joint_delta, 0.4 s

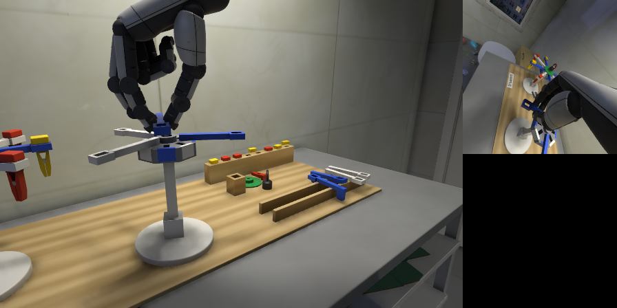R joints -29 2 111 30 50 -92, 478 370 266, 11 6 -99, 16 98 7, 6, tips 21 54 175, 33 79 178, 9 82 178, -14 61 80, -31 59 72. Torso joints 461. Base. Camera 64 407 329, 91 -31 -29, -33 -94 -2

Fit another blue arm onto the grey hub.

R497490531528455530494t501517494i498489496m499492496r500500500l501499501 B500500500
